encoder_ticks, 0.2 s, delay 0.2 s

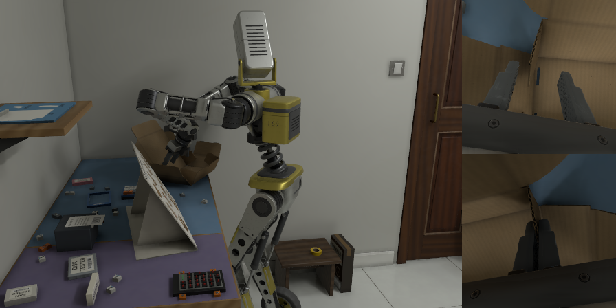R joints 96 29 -116 91 94 -66 57, 474 -135 67, 2 0 -100, 5 -100 0, 2. L joints 102 27 -124 125 46 -70 108, 424 94 99, 56 1 -83, -7 -100 -5, 47. Torso joints 417. Base. Camera -650 1593 685, 43 -85 -29, -89 -45 -1
3139,2382,724,3084,3115,1297,2697,2,3206,2358,639,3474,2571,1249,3273,47,417,0,0,2048

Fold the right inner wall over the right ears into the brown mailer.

3160,2446,660,3302,2797,1392,2974,0,3329,2385,639,3445,2955,1367,2673,63,416,0,0,2048
